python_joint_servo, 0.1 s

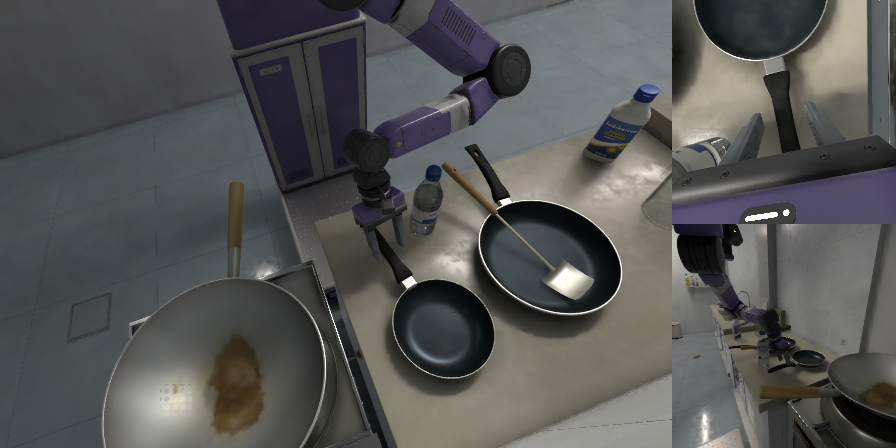R joints -69 59 131 139 161 92 89, 618 -30 826, 36 7 -93, 19 -98 0, 58. Torso joints 489. Camera 972 -220 1525, -55 11 -83, 33 94 -9
arm.servo_j([-1.209, 1.024, 2.282, 2.431, 2.810, 1.613, 1.547])
arm.gripper.move(0.058)
torso.move(0.489)

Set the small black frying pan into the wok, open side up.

arm.servo_j([-1.048, 1.150, 2.397, 2.374, 2.862, 1.502, 1.305])
